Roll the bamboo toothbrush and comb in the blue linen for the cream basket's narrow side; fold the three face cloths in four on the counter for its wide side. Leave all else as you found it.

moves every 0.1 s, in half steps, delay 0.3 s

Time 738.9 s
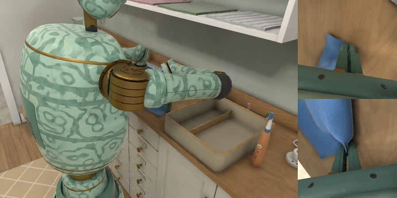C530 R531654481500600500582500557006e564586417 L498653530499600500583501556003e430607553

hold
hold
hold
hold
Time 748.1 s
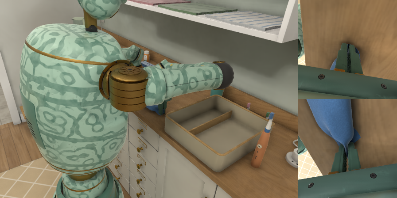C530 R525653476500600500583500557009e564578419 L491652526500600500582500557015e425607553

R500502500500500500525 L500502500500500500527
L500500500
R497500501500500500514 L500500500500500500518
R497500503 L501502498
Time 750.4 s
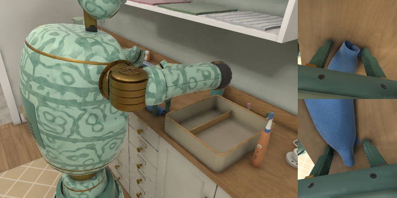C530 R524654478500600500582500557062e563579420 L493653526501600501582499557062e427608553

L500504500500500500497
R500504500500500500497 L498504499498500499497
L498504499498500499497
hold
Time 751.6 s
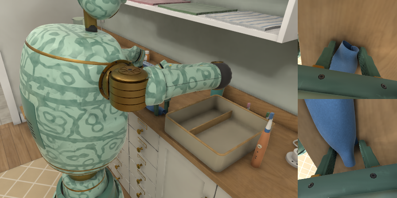C530 R524654478500600500582500557047e563579421 L493653526501600500582500557047e427608553

hold
R500504500500502500497 L498504499499502502497
hold
R500504500500500500497 L500504500500500500497
hold
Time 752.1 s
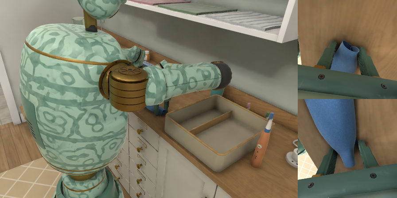C530 R524654478500600500582500557041e563579421 L493653526501600500582500557042e426608553

R500504500500500500497 L498504499500500500497
hold
hold
hold
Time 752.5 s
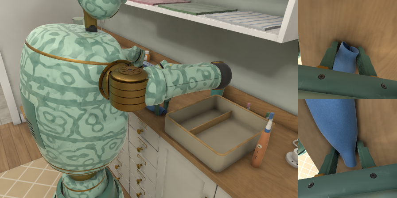C530 R524654478500600500582500557035e563579421 L493653526500600500583500556036e427607553

R500504500500500500497 L500504500500500500497
hold
R500504500501500498497 L501504498499500502497
hold
R500504500500500500497 L500504500500500500497
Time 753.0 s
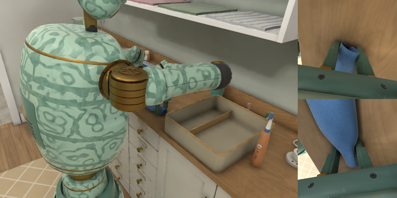C530 R524654478500600500582500557032e563579420 L493653526501600500583499556033e426607553

hold
hold
hold
R500504500500500500497 L498504499500500500497
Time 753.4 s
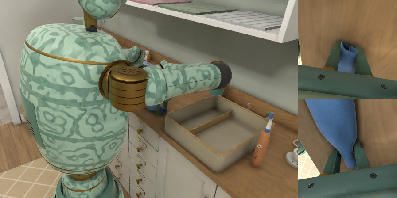C530 R524654478500600500582500557027e563579421 L493653526500600500583500556027e427607553

hold
R500504500500500500497 L500504500500500500497
hold
R500504500500500500497 L500504500500500500497
hold
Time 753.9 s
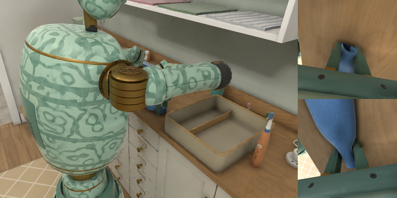C530 R524654478500600500582500557024e563579421 L493653526500600500583500556024e427607553

L500504500499500502497
hold
R500504500500500500497 L500506500500500500500
R500504500501500498491
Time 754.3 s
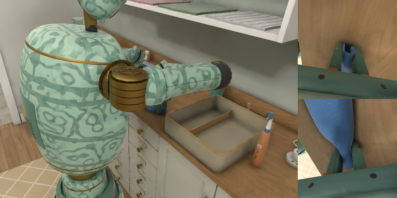C530 R524654478500600500582500557018e563579420 L493653526500600500583500556016e427607553

hold
R500504500500500500504
R500504500500500500497 L498504499500500500497
R500504500500500500497
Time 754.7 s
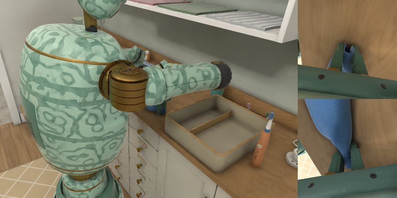C530 R524654478500600500582500557013e563579421 L493653526500600500583500556016e427607553

R500504500500500500497 L500506500500500500497
hold
L500504500500500500497
hold
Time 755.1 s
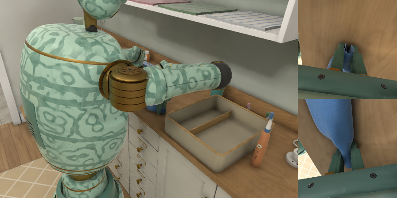C530 R524654478500600500582500557015e563579421 L493653526500600500583500556013e427607553

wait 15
R500500500 L500502500
R500496500 L500498500
R500492500 L500492500
R499488497 L500488500
R499486497 L500486500
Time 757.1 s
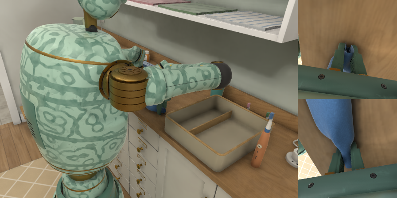C530 R524653478500600500582500557014e563578421 L493652526500600500583500556013e427607553

R500484500 L498486499
R500484500 L498484499
R498484499 L500484500
R498486499 L500486500
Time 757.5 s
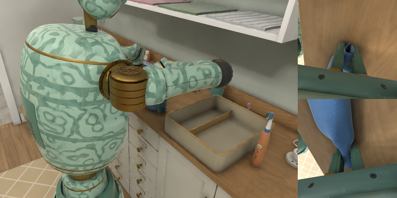C530 R524650478500600500582500557014e563576420 L493649526500600500583500556013e427605554

R500488500 L500488500
R500490500 L498490499
R499494497 L498494499
R499498497 L500498500
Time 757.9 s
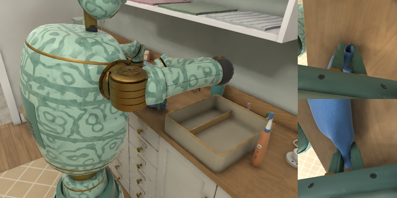C530 R524647478500600500582500557014e564574420 L493645526500600500583500556013e428603555

R500500500
hold
hold
R500494500 L498494499
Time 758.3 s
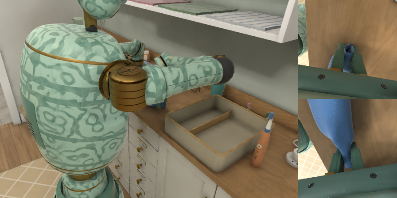C530 R524645478500600500582500557014e564573420 L493644526500600500583500556013e428602555

R502488501 L498488499500498500500
R503486499500498500500 L501486498
R504486499 L501486496500498500500
R504486499500496500500 L499486496500496500500e508490502
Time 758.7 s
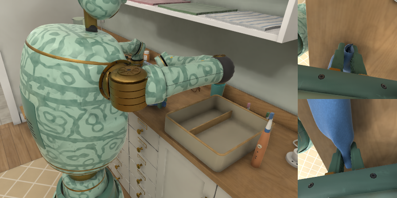C530 R525644478500600500582500557014e564572420 L493643526500600500582500557013e428601556

R506484500500496500500 L499486496500496500500
R509484499500496500500 L500484494500496500500
R511484499500494500500 L501484492500494500500
R513486500500492500500 L501486492500492500500
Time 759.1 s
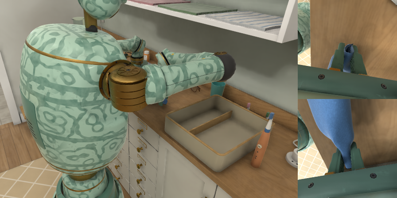C530 R525641478500600500581500559014e564571419 L493640525500600500581500559013e429600556

R513484500500492500500 L501486492499492502500
R515484501500492500500 L501484490499492502500
R517484499500490500500 L502484488500490500500
R520484498500488500500 L502486486500488500500
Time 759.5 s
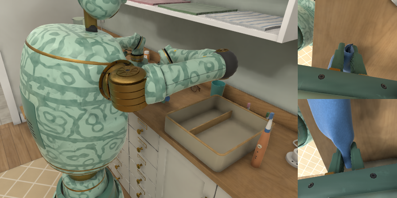C530 R529637478500600500578500563014e565567417 L493636523500600500578500563013e431596557

R523484501500486500500 L504486482500486500500
R529484501500484500500 L505482477500484500500
R535484501500480500500 L505482470500480500500
R540484500500476500500 L507484465500476500500
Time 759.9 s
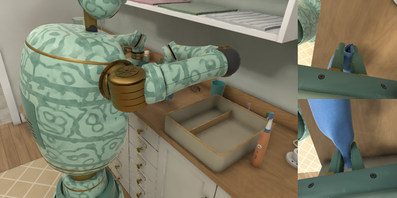C530 R533633478500600500572500570014e565564415 L494632520500600500572500570013e434593557

R544486502500472500500 L509486459500472500500
R547488503500470500500 L512488456500470500500
R549488503501470498500 L515490452498470499500
R549494505501470498500 L519494449498470499500e550480487
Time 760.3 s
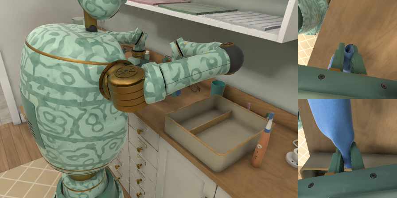C530 R540629479500600500560500580014e566561413 L496628514500600500560500580013e439589557

R549498505500468500500 L520498445500468500500e559482481
R549498503500468500500 L525500443500468500500e562478478
R550498501501466498500 L528500440498466499500e563476474
R546500502501466498500 L530500438498466499497e562476472
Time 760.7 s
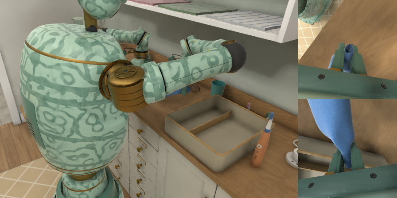C530 R551627480500600500540500592014e566559410 L499626504500600500540500592013e449585556

R546500502500466500500 L532500435500466500500e569474461
R544500502500468500500 L534500435500468500500e566476458
R542502501501468498500 L535500436498468499500
R537502502501468498500 L537500438498468499500
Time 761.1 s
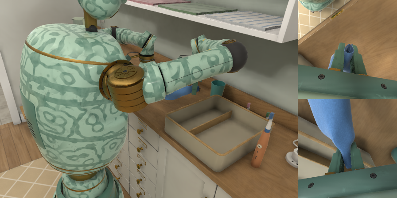C530 R563627480500600500512500599014e567558409 L507626489500600500512500599013e467580548

R533500502500470500500 L535502438498470499500
R529500501500470500500 L537502438498470499500e550482449
R528502498501470498500 L537502443500472500497e546484450
R524502497501474498500 L536500447501474498500e541484450
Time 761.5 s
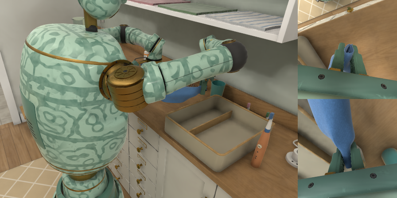C530 R572627481500600500488500599014e566559410 L515626475499600500488500599010e480576537

R522502497501476498500 L533500450499476497497
R520500496500478500500 L532502454498478499500
R516500495500482500500 L529502457498482499500
R514502494500484500500 L527502461499484497500
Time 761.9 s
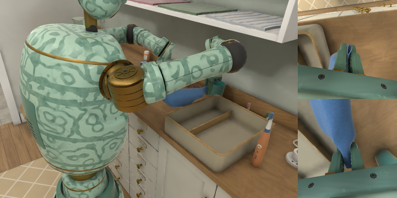C530 R577627480500600500468500595014e566559410 L523626463500600501468499595004e489574526

R513502494501484498500 L526502464499484497500
R513504494501486498500 L523502468500486500507
R513504494498488499500 L522502469500488500500
R511504493498490499500 L519504473498490499500e514500469
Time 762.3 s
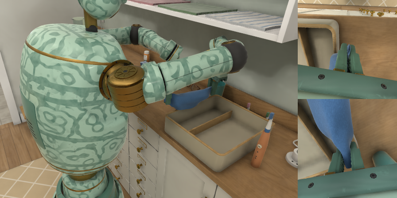C530 R581627479500600500456500590014e567559409 L529626455500600500456500590004e494572518

R509502492500490500500 L519504475498490499500
R509502492500490500500 L516504476498490499500
R509504492500490500500 L516504478500492500500
R506504494500492500500 L515504480500494500500
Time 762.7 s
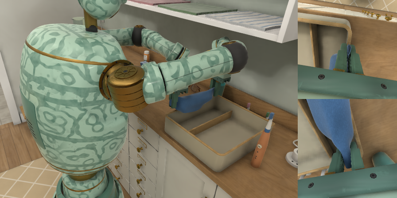C530 R583627478500600500449500586014e567559409 L533626449500600500449500586005e497572512

R506504494500494500500 L512504481498494499500
R506504494501494498500 L512504483498494499500
R504504493501494498500 L511504485500494500500
L506502489
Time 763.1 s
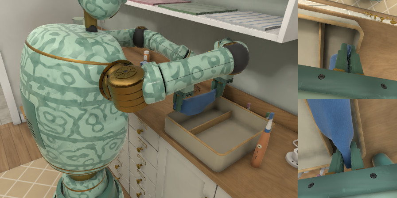C530 R585628476500600500443500582013e567560408 L538627444500600500443500582005e499572505

hold
L498502499
hold
hold
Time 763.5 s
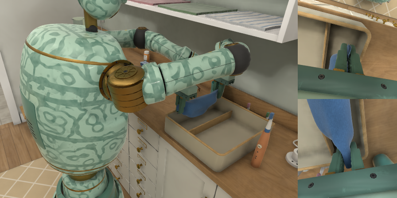C530 R586628475500600500440500580013e568560407 L539627442500600500440500580005e500571502

R500508500 L500508500
R500516500 L500516500
R500524500 L500524500
R501526498 L501528498
R501530498 L501530498
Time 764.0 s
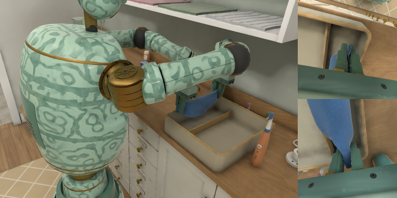C530 R586629475500600500441500580013e568560407 L539628442500600500440500580005e500573502

R498532499 L500532500
R498536499 L500538500e497526501
R500538500 L500540500
R500538500 L500538500
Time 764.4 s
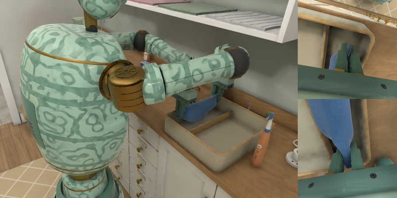C530 R586635475500600500441500580013e568564407 L540634442500600500441500580005e500577502

R500536500 L498536499
R500530500 L498530499
R498528499 L498528499
R498522499 L498524499
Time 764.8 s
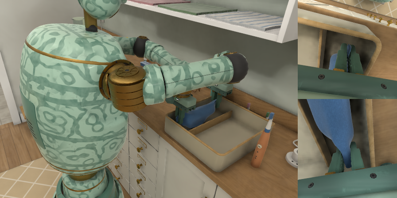C530 R586642475500600500441500580013e568567408 L540641442500600500440500580005e500582501

R498518499 L498520499
R500512500
L500504500
hold
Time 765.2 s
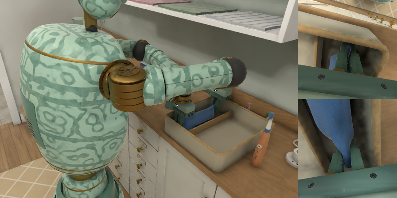C530 R586648475500600500441500580013e568571409 L540648442500600500441500580005e499586501

hold
hold
R498504499 L498506499
R498508499 L498508499
R500510500 L498510499
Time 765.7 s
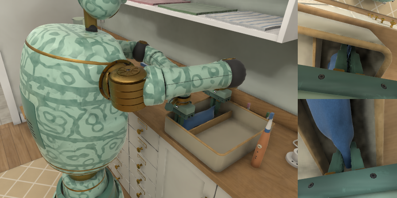C530 R586649475500600500441500580013e568572409 L540648442500600500441500580005e499586501

R500508500 L500510500
R500508500 L500510500
R500510500 L499510497
R498510499 L499510497
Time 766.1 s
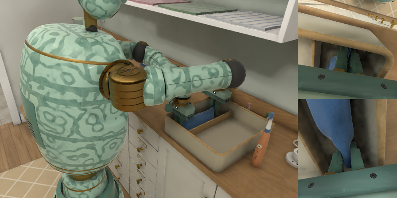C530 R586651475500600500440500580013e568572409 L540650442500600500441500580005e499587501

R498510499 L498510499
hold
hold
L500502500
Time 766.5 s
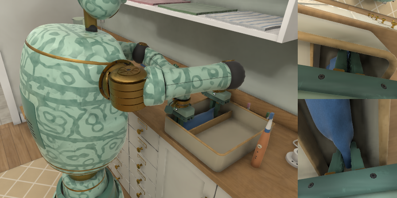C530 R586652475500600500441500580013e568574409 L540651442500600500441500580005e499588501

hold
hold
hold
hold
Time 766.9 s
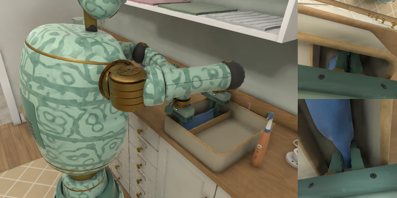C530 R586653475500600500441500580013e568574409 L540651442500600500441500580005e499588501

hold
R500500500499500502509 L500502500500500500518
R503498499499500502525 L501500498500500500534
R501498498 L501498498
R501494498 L501494498
R499484497 L499484497
R498474499 L499476497
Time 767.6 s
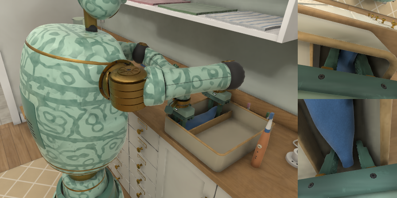C530 R586652475500600500440500580038e568573409 L540651442500600500441500580039e499588500

R498470499 L499472497
R500466500 L498468499
R498466499 L498466499
R498466499 L498468499
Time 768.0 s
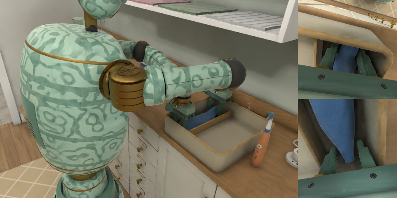C530 R586649475500600500441500580038e568571409 L540648442500600500441500580039e499586501

R499468497 L498468499
R499468497 L500468500
R496472499 L498472499
R496474499 L498474499
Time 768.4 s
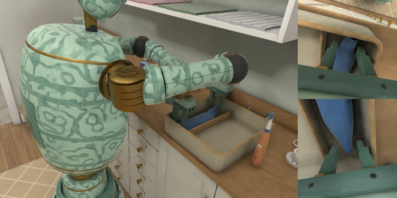C530 R586640475500600500440500580038e568566407 L540639442500600500441500580039e500579501

R496476499500498500500 L500478500
R496480499 L500480500
R498482499 L498484499
R498486499 L500486500
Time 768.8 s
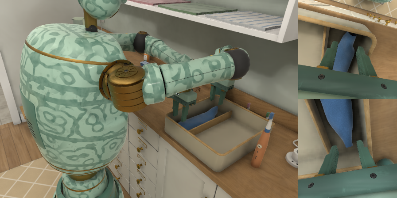C530 R586633474500600500440500580038e568562406 L540633442500600500441500580039e500575502

R498492499 L500492500
hold
hold
hold
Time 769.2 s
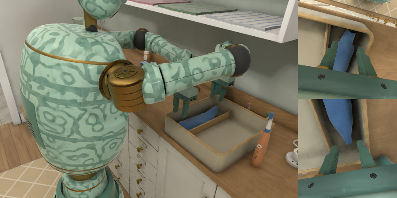C530 R586630474500600500440500580038e568560406 L540629442500600500440500580039e500572502

B500504500
B500515500
B500529500
B500541500
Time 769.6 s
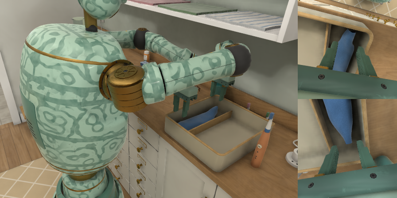C530 R586630474499600500440500580038e568560406 L540629442500600500440500580039e500572502

B500550500
B500553500
B500551500
B500543500
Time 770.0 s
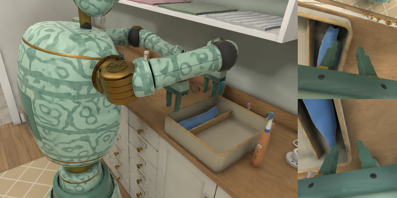C530 R576630488500600500440500580038e558560420 L530629456500600500440500580039e490572516

R501502496 B500532500
B500516500
hold
hold
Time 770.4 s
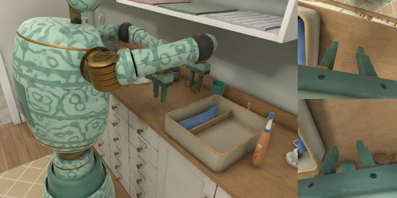C530 R565629504500600499440500580038e547560435 L519629471500600500440500580039e479572531

hold
hold
hold
hold
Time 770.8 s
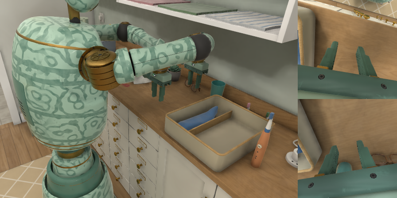C530 R564630504500600500440500580038e547560436 L518629472500600500441500580039e479572532

hold
hold
R494500498499506502503 L491496514500500500506
R491498495499514502500 L485490527500500500511
